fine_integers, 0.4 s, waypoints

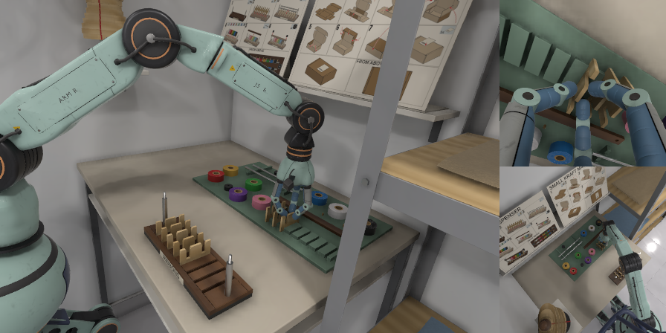R 520 -275 58, 1 -1 -100, -4 100 -1, 16, tips 0 -16 146, 14 8 146, -14 8 147. Base. Camera -11 -727 450, 60 71 -37, 78 -62 8
52001,-27500,5757,-591,31319,-99,1622,0,-1624,14615,1384,799,14625,-1379,835,14673,0,0,0

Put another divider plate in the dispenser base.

52059,-27422,5211,-462,31298,-79,275,0,-1188,14640,726,424,14644,-751,440,14638,-37,-99,-3
